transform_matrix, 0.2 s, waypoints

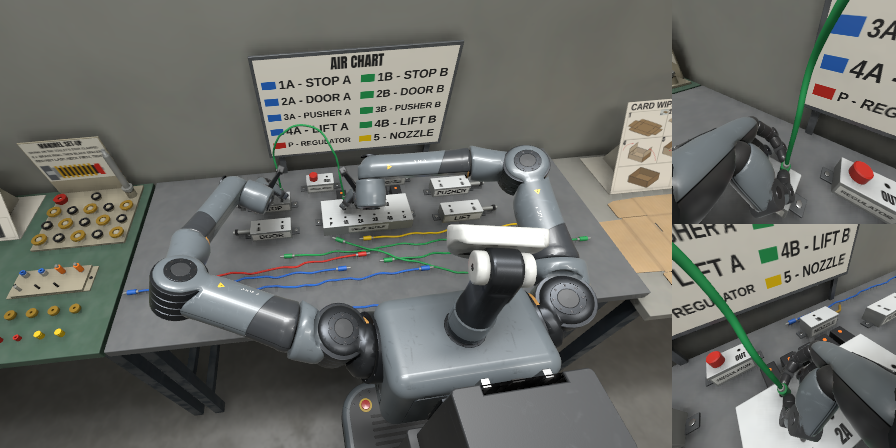R 574 127 54, 31 58 -75, 67 -70 -27, 0, tips 11 36 106, 25 56 110, 6 45 63, -14 43 57. L 645 317 57, 38 -55 -75, -74 -66 11, 1, tips 17 -33 108, 25 -56 109, 6 -45 63, -14 -43 56. Base. Camera -168 231 854, 63 -6 -77, -14 -99 -3
right matrix: 0.680 0.665 0.307 0.574 0.420 -0.697 0.581 0.127 0.601 -0.267 -0.754 0.054; gripper: 0.000; thumb: 0.011 0.036 0.106; index: 0.025 0.056 0.110; middle: 0.006 0.045 0.063; ring: -0.014 0.043 0.057
left matrix: 0.555 -0.740 0.380 0.645 -0.512 -0.664 -0.545 0.317 0.656 0.109 -0.747 0.057; gripper: 0.001; thumb: 0.017 -0.033 0.108; index: 0.025 -0.056 0.109; middle: 0.006 -0.045 0.063; ring: -0.014 -0.043 0.056
base: 0.000 0.000 0.000

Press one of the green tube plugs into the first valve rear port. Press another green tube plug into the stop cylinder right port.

right matrix: 0.681 0.665 0.307 0.575 0.420 -0.698 0.580 0.127 0.600 -0.267 -0.754 0.052; thumb: 0.020 0.057 0.094; index: 0.023 0.035 0.093
left matrix: 0.558 -0.739 0.377 0.646 -0.512 -0.664 -0.545 0.318 0.653 0.111 -0.749 0.053; gripper: 0.000; thumb: 0.022 -0.056 0.095; index: 0.023 -0.035 0.092
